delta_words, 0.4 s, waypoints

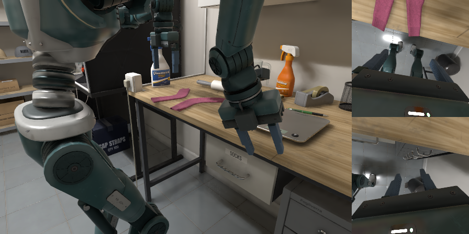R 182 239 397, 41 91 2, 78 -35 -52, 50. L -42 130 795, 0 100 0, 61 0 -79, 110. Base. Camera 1105, -1 38 92, 100 3 0

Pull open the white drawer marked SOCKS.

R left 25 down 85 near 13 tipnear 4 ccw 18 tipright 22 L left 30 down 20 away 16 tipaway 0 B500500500
